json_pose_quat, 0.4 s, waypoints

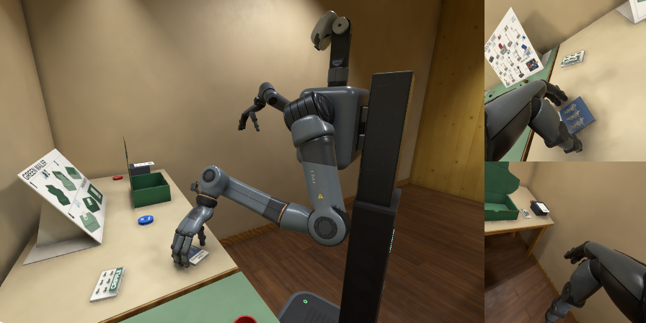R 552 -175 305, 0 0 -100, 100 0 0, 96, tips 17 -13 122, 29 106 123, 6 107 125, -18 107 121. L 292 462 20, 0 0 -100, 10 -99 0, 80, tips 17 1 124, 28 -95 125, 6 -95 125, -17 -95 121. Base. Camera -185 811 440, 60 -76 -25, -78 -62 -1
{"right": {"position": [0.552, -0.175, 0.305], "rotation": [0.001, -0.707, -0.707, 0.000], "gripper": 0.096, "thumb": [0.017, -0.013, 0.122], "index": [0.029, 0.106, 0.123], "middle": [0.006, 0.107, 0.125], "ring": [-0.018, 0.107, 0.121]}, "left": {"position": [0.292, 0.462, 0.020], "rotation": [0.002, 0.999, 0.050, -0.002], "gripper": 0.080, "thumb": [0.017, 0.001, 0.124], "index": [0.028, -0.095, 0.125], "middle": [0.006, -0.095, 0.125], "ring": [-0.017, -0.095, 0.121]}, "base": [0.000, 0.000, 0.000]}

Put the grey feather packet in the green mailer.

{"left": {"position": [0.293, 0.462, 0.013], "rotation": [0.002, 0.999, 0.050, -0.001], "gripper": 0.079, "index": [0.028, -0.094, 0.125]}}
